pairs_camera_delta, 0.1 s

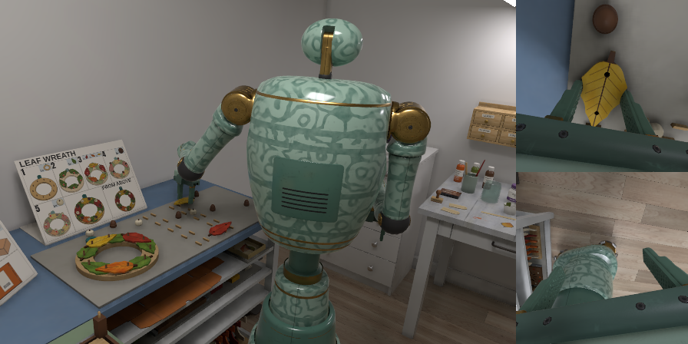R 424 248 1595, -6 94 33, 97 14 -22, 110. L -310 115 1727, -11 96 26, 80 24 -55, 54. Base. Camera 1530, 6 -94 -33

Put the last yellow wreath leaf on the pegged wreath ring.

L: position x=-2 y=-25 z=-17 rotation rx=+0.3 ry=-0.5 rz=-0.1 grip=-10 | base forward=+0 left=+0 turn_left=+0.0
